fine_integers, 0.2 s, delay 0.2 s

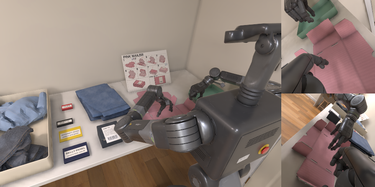R 444 -256 97, 1 14 -99, 3 99 14, 29, tips 16 16 107, 16 78 108, 6 44 75, -10 40 66, -21 39 60. L 454 -27 47, -1 3 -100, -18 98 3, 96, tips 16 11 123, 23 -105 125, 6 -103 125, -10 -40 66, -21 -39 60. Base. Camera -253 503 791, 74 -36 -57, -41 -91 5
44364,-25635,9653,471,31285,2216,2943,1598,1618,10681,1627,7752,10782,598,4370,7478,-1040,3968,6622,-2147,3902,5986,45393,-2707,4650,2794,-31261,-499,9600,1569,1107,12339,2314,-10486,12459,617,-10314,12544,-974,-4049,6635,-2121,-3888,5993,0,0,0

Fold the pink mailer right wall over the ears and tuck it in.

44359,-25632,9653,468,31279,2223,3279,1748,1218,11381,1677,8401,11632,548,4570,8528,-1050,3976,6628,-2102,3972,5989,45391,-2709,4654,2795,-31282,-504,9600,1553,1248,12263,2370,-10627,12449,586,-10590,12535,-980,-4079,6635,-2098,-3924,5977,9,2,1
